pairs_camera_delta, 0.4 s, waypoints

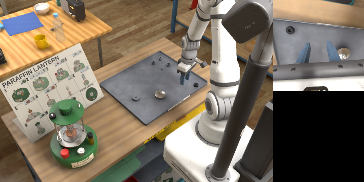R 245 -55 1469, 0 73 68, -61 54 -58, 39. Base. Camera 1074, 0 -72 -69

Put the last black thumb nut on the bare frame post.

position x=+73 y=-6 z=+66 rotation rx=+0.6 ry=-0.4 rz=-0.3 | base forward=+0 left=+0 turn_left=+0.0
